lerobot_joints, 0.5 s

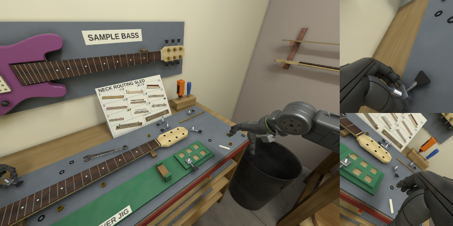R joints 102 81 -98 118 83 -56 18, 482 -303 183, 0 0 -100, 92 39 0, 81, tips 13 -10 103, 18 89 104, 3 90 105, -11 90 102, -24 88 86. L joints 51 78 -67 55 121 -45 -49, 482 625 30, 0 0 -100, -99 15 0, 22, tips 12 -21 105, 20 -56 106, 5 -56 106, -8 -34 56, -18 -33 50. Torso joints 777. Base. Head -4 34. Camera 141 -6 566, 82 -6 -56, -7 -100 0
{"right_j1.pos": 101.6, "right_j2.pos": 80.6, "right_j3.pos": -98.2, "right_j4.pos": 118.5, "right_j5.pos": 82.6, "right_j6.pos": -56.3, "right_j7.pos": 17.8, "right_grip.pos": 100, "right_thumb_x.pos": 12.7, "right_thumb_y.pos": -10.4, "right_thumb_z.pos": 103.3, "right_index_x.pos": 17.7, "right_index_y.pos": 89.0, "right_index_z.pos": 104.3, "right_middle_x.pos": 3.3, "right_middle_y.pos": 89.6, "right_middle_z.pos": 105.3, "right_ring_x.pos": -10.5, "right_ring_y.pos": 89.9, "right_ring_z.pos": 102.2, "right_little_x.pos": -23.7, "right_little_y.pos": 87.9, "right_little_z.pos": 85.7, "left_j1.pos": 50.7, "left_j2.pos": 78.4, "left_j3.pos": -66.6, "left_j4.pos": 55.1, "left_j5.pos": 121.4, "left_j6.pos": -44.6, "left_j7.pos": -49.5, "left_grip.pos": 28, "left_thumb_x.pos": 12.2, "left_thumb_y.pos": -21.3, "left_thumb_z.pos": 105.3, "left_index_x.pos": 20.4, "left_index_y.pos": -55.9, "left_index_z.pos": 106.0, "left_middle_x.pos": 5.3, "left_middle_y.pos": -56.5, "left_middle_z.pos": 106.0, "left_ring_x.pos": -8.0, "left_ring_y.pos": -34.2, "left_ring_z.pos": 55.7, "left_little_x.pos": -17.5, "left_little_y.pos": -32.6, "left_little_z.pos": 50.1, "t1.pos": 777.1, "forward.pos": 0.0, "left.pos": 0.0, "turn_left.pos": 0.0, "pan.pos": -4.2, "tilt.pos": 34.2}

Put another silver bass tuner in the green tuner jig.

{"right_j1.pos": 101.6, "right_j2.pos": 80.6, "right_j3.pos": -98.2, "right_j4.pos": 118.5, "right_j5.pos": 82.6, "right_j6.pos": -56.3, "right_j7.pos": 17.8, "right_grip.pos": 100, "right_thumb_x.pos": 12.5, "right_thumb_y.pos": -10.3, "right_thumb_z.pos": 103.3, "right_index_x.pos": 17.8, "right_index_y.pos": 89.0, "right_index_z.pos": 104.3, "right_middle_x.pos": 3.3, "right_middle_y.pos": 89.6, "right_middle_z.pos": 105.3, "right_ring_x.pos": -10.6, "right_ring_y.pos": 89.9, "right_ring_z.pos": 102.2, "right_little_x.pos": -23.7, "right_little_y.pos": 87.8, "right_little_z.pos": 85.8, "left_j1.pos": 50.7, "left_j2.pos": 78.3, "left_j3.pos": -66.6, "left_j4.pos": 55.0, "left_j5.pos": 121.4, "left_j6.pos": -44.7, "left_j7.pos": -49.6, "left_grip.pos": 7, "left_thumb_x.pos": 14.4, "left_thumb_y.pos": -43.8, "left_thumb_z.pos": 97.0, "left_index_x.pos": 18.2, "left_index_y.pos": -46.0, "left_index_z.pos": 102.2, "left_middle_x.pos": 4.9, "left_middle_y.pos": -47.3, "left_middle_z.pos": 101.1, "left_ring_x.pos": -8.0, "left_ring_y.pos": -34.2, "left_ring_z.pos": 52.7, "left_little_x.pos": -17.1, "left_little_y.pos": -32.6, "left_little_z.pos": 47.6, "t1.pos": 777.1, "forward.pos": 0.0, "left.pos": -0.3, "turn_left.pos": 0.0, "pan.pos": -4.2, "tilt.pos": 34.2}
